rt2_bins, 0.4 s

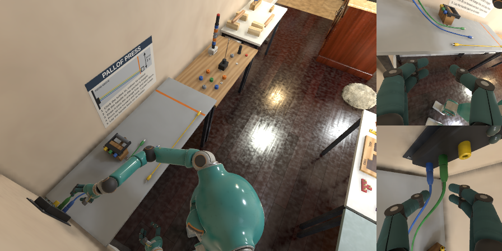R 689 -256 269, 79 -17 -59, 44 -50 74, 35, tips 0 -27 145, 12 25 147, -12 26 147. L 375 -36 163, 17 -84 -52, -88 -37 31, 40, tips 0 29 145, 12 -28 146, -12 -28 146. Base. Camera 281 214 1405, -19 -55 -81, -96 26 4

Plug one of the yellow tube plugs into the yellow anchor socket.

0 63 103 99 149 150 129 184 128 128 128 128 128 128 128 128 128 128 128 128 128 128 128 175 128 128 128 128 128 128 128 128 128 128 128 128
